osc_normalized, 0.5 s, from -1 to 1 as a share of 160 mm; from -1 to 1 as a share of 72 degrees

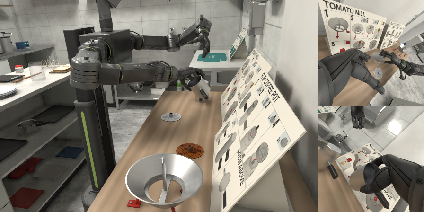R 519 -159 156, 54 29 -79, 65 46 61, 63, tips 13 4 104, 20 79 106, 5 80 105, -8 35 47, -18 35 43. L 506 41 280, -58 -74 -35, -79 39 48, 81, tips 13 11 103, 18 -88 105, 4 -90 106, -11 -90 102, -24 -88 86. Base. Camera 612 -1160 461, -24 90 -38, 97 23 -6

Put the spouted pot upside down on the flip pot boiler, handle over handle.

[-0.147, 0.179, 0.176, 0.103, -0.247, 0.071, -0.20, 0.000, 0.000, 0.000, 0.000, 0.000, 0.000, 0.000, 0.000, 0.000, 0.000, 0.000, 0.000, 0.000, 0.000, 0.000, -0.021, -0.019, 0.067, 0.020, 0.016, -0.017, -1.00, 0.000, 0.000, 0.000, 0.000, 0.000, 0.000, 0.000, 0.000, 0.000, 0.000, 0.000, 0.000, 0.000, 0.000, 0.000, 0.000, 0.000, 0.000]
